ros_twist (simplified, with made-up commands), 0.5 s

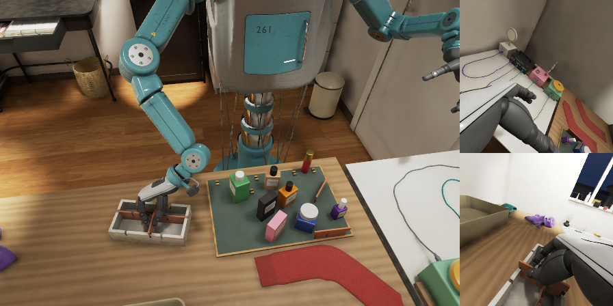R 534 -427 66, 41 -19 -89, -17 -98 12, 0, tips 16 41 124, 21 54 125, 2 52 125. L 403 402 308, 43 -81 -41, -68 -58 44, 96, tips 15 12 123, 21 -106 124, 4 -106 125. Base. Camera 983 -286 802, -67 11 -74, 16 99 0

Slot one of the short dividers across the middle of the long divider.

right_twist: {linear: {x: -0.006, y: 0.000, z: -0.015}, angular: {x: -0.04, y: -0.09, z: 0.00}}
right_gripper: {position: 0.000}
right_thumb: {thumb_x: 0.000, thumb_y: 0.000, thumb_z: 0.000}
right_index: {index_x: 0.000, index_y: 0.000, index_z: 0.000}
right_middle: {middle_x: 0.000, middle_y: 0.000, middle_z: 0.000}
left_twist: {linear: {x: 0.000, y: 0.000, z: 0.000}, angular: {x: 0.00, y: 0.00, z: 0.00}}
left_gripper: {position: 0.096}
left_thumb: {thumb_x: 0.000, thumb_y: 0.000, thumb_z: 0.000}
left_index: {index_x: 0.000, index_y: 0.000, index_z: 0.000}
left_middle: {middle_x: 0.000, middle_y: 0.000, middle_z: 0.000}
cmd_vel: {linear: {x: 0.000, y: 0.000}, angular: {z: 0.000}}
